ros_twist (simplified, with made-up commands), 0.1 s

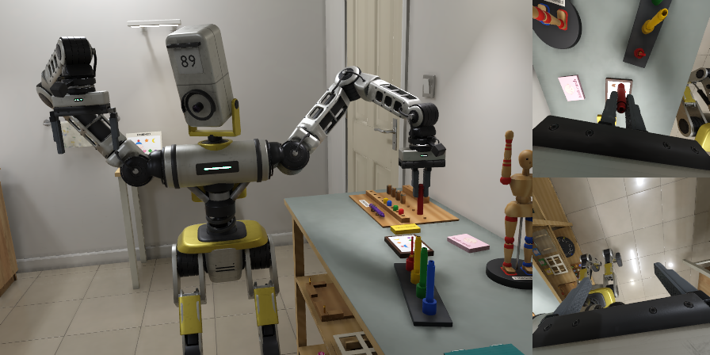R 282 -289 398, 0 0 -100, 0 -100 0, 110. L 229 539 202, 0 1 -100, -20 -98 -1, 15. Base. Camera 1336 -9 559, -96 11 -24, 13 99 -5

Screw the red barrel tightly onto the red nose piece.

right_twist: {linear: {x: 0.000, y: 0.000, z: 0.000}, angular: {x: 0.00, y: 0.00, z: 0.00}}
right_gripper: {position: 0.110}
left_twist: {linear: {x: 0.176, y: -0.130, z: 0.002}, angular: {x: 0.03, y: 0.02, z: -0.10}}
left_gripper: {position: 0.008}
cmd_vel: {linear: {x: 0.000, y: 0.000}, angular: {z: 0.00}}
